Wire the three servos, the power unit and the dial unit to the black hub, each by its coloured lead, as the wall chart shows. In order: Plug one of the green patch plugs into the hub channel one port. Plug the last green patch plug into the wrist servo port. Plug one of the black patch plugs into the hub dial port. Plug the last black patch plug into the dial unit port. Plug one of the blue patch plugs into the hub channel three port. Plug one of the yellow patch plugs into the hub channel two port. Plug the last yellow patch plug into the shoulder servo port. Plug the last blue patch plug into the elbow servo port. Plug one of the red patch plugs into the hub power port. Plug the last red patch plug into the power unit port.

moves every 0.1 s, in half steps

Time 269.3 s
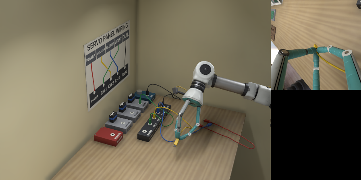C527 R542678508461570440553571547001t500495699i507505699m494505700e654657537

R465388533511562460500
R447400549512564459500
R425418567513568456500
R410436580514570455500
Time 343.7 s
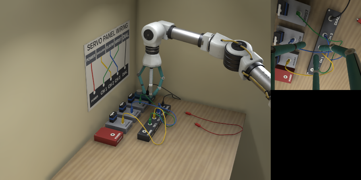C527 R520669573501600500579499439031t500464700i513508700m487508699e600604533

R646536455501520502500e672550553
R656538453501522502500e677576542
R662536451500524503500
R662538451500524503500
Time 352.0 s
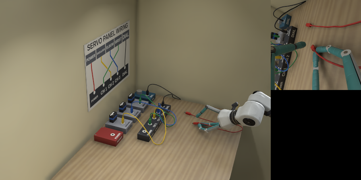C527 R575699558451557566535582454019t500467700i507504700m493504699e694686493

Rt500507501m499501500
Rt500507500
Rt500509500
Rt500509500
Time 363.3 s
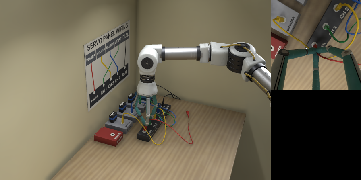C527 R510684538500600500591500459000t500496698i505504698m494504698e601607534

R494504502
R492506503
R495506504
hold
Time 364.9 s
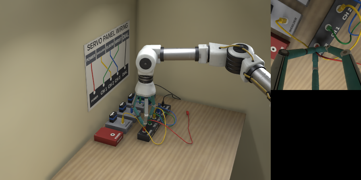C527 R509685538499600500591501459000t500494700i505502699m493502699e599608534

Rt500505499i489496496m512497497
R506512501t500507497m514498495
hold
R508512501
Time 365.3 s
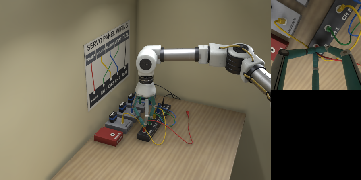C527 R509686539500600500591500459000t500495699i505502699m494503699e599608534

R506514501
R506516501
hold
Rt500502499i497500498m505499498
Rt500503499i495499497m507498498
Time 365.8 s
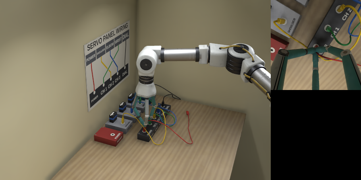C527 R509686539499600500591501459000t500495699i505502699m494503698e599609534

Rt500505499i493499497m511497497
Rt500506499i490498496m510498498
Rt500507499i488498496
R504516499t500508499i488498497m510499499
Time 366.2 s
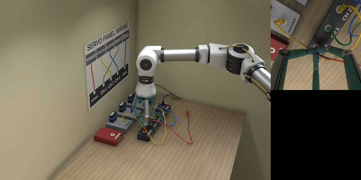C527 R509686539499600500591501459000t500496699i505503698m494504698e599609534

R506520498
hold
hold
Rt500499499i496497499m505496499
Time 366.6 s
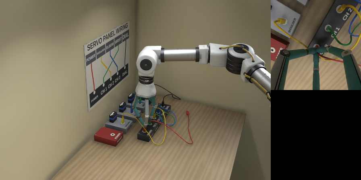C527 R509686539499600500591501459000t500497700i506504699m494505699e599609534

Rt500498498i494494497m507493497
Rt500497498i491493496m509492496
Rt500501498i489495496m511495496
Rt500506498
Rt500507500m510497497
hold
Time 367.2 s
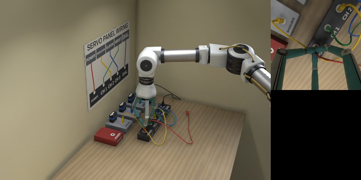C527 R510687538499600500591501459001t500493699i506501698m493501698e600609534

hold
Rt500504499
R504514499t500507498
R504518499t500510497i489495496m510495496
R504520499t500512496
hold
Rt500513495i492496497
hold
R507520500
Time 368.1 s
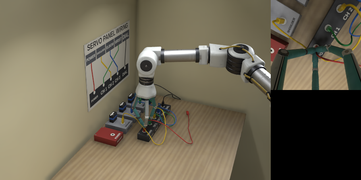C527 R509687538499600500591501459000t500495699i507502697m493502697e599609534

hold
hold
R506514498
R503508498
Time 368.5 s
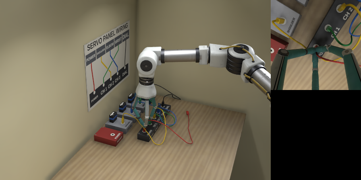C527 R509687538499600500591501459000t500495699i507502697m493502697e600609534

R503502498
R502496496
R502494496
Rt500502500i492496497
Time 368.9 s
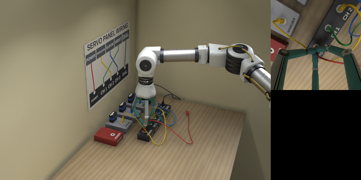C527 R509687538500600500591500459000t500496699i507502698m493502698e599608534

hold
Ri493497498m509495497
Rt500505499
Rt500506498i493498498
Rt500508497
R504496495
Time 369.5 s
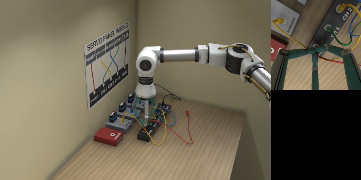C527 R509687538500600500591500459000t500495699i507501698m493501698e599608534

R505494496
hold
hold
Rt500494500i506503500m494503500
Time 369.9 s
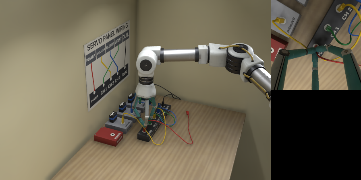C527 R510687538500600500591500459000t500495699i507501698m493502698e600608534

Rt500496499i505503499m495503499
R502496496t500496499
Rt500495499i505504501m495504501
Rt500493500i503504501m497503501
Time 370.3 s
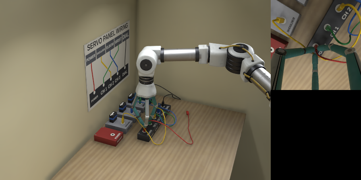C527 R510686538500600500591500459012t500489698i513504698m488505698e600608534

Rt500491501i501503502m499503502
Rt500490501
Rt500490501
Rt500491501
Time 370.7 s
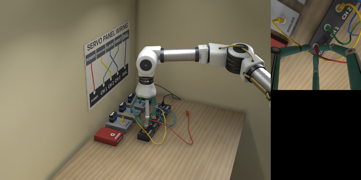C527 R510687538500600500591500459024t500477699i514507700m486508700e600608534

Rt500491501
Rt500491500
Rt500492500
Rt500494500
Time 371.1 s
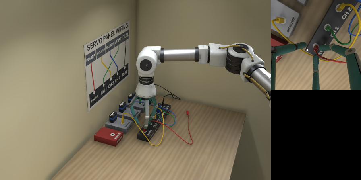C527 R510687538500600500591500459032t500465700i514507700m486508700e600608534

Rt500497500
hold
R503478498
R503444498
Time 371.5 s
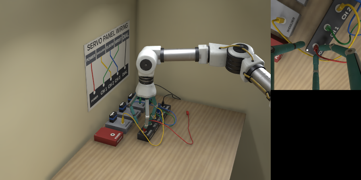C527 R510685538500600500591500459033t500462700i514507700m486508700e600608534

R512412503500506500500e508478497
R532398514500518500500e524480502
R561404532500536500500
R592422552500554500500
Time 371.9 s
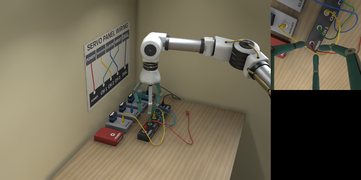C527 R513672540500600500588501452033t500462700i514507700m486508700e604604534

R614448571500566500500
R621480585502572499500
R621508595502572499500
R616526598502570499500e588554522
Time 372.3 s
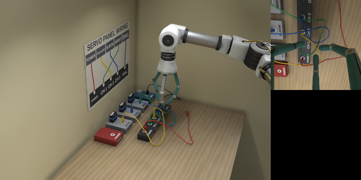C527 R534668555499600501560501420033t500462700i514507700m486508700e620607538

R614534602502568499500e583564519
R613538603503568500500
R613540603503566500500
R612542602503566500500
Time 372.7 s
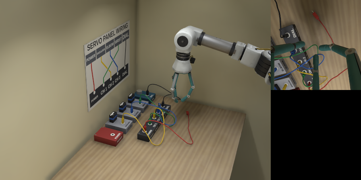C527 R550673570499600502530502405033t500462700i514507700m486508700e634617541

R598554590502558499500
R575574569502546499500
R549592543502530499500
R527598520
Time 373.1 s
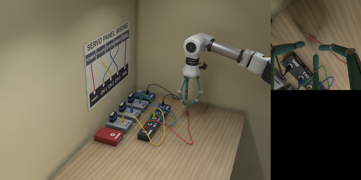C527 R563684583500600502502502400033t500462700i514507700m486508700e643626541

R512582506
R504550499
hold
hold
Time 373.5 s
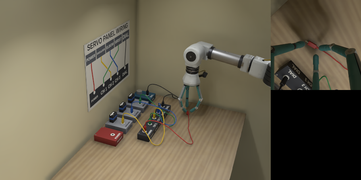C527 R564695584500600502500502400033t500462700i514507700m486508700e644629541

hold
R502498496
R502500496
R502508493500502500500
R504518492500504500500
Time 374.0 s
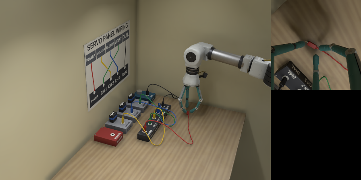C527 R564696584500600503499503400033t500462700i514507700m486508700e645629541

R504524492500506500500
R504524495
R502518496
R502514496
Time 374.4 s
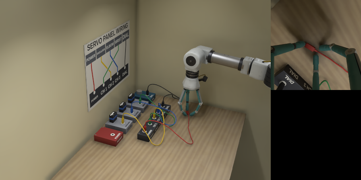C527 R565700584500600503497503400034t500462700i514507700m486508700e645630541

hold
hold
Rt500501500
Rt500502500
Rt500503500
hold
hold
R504500495
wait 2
R504502495502500499500
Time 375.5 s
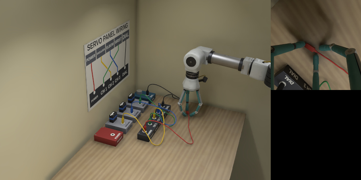C527 R565701584500600503497503400033t500462699i514507700m486508700e645630541

R504502495504500499500
hold
Rt500502501
R502502496i499501500
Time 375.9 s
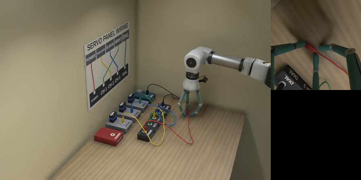C527 R565701584500600506497506400033t500462700i514508700m487508700e646631541

hold
Rt500501500
Rt500501499
Rt500501498i490493500m509494500
Ri491494501m510494501
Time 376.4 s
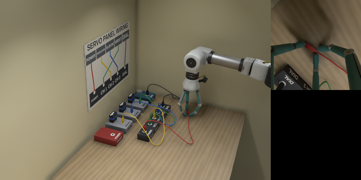C527 R564701584500600506497506400025t500463699i508505700m491505700e646631541

Ri495497502m506496502
Rt500499500i506503503m496502503
Rt500499501i509505503m491504503
Ri511505503m489504503
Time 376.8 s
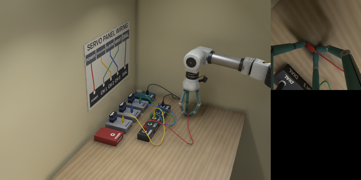C527 R564700584500600505497505400023t500462699i507504701m493503701e646630541

Ri513504504m487504504
hold
hold
hold
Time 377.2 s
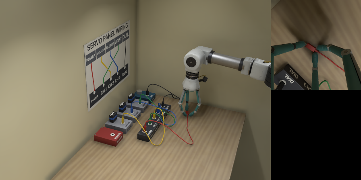C527 R564700583500600505497505400029t500462699i512504702m489504702e646630541

hold
Ri505507498m494507498
Ri505509498m495510498
Ri505511497m496511497
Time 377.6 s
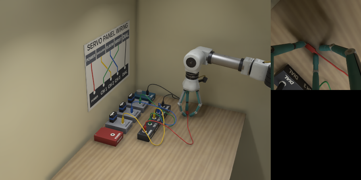C527 R564701584500600505497505400035t500462699i514509700m486509700e646630541

Ri505509497m496510497
Ri503504498m497505498
Rt500501501i500497500m500497500
Ri497493502m503493502
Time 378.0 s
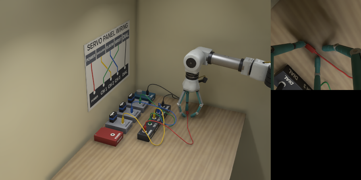C527 R564701584500600506497506400043t500462699i517514697m483515698e646631541

Rt500502501i496494502m503493502
Ri497496501
Rt500503500i496496501m503495501
Rt500503499i496495501m503495501
